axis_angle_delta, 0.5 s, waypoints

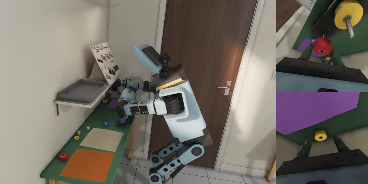R 663 -472 54, 49 -7 -87, 14 99 0, 72. L 417 -234 104, 24 -48 -85, 89 47 -1, 57. Base. Camera 162 1384 804, 10 -94 -33, -99 -13 9

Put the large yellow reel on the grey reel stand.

right position: 0.0 0.0 0.0
left position: 0.0 0.0 -1.3; rotation: 0.53 -0.73 0.43 0.1; gripper: 5.2
base: 0.0 0.0 0.0
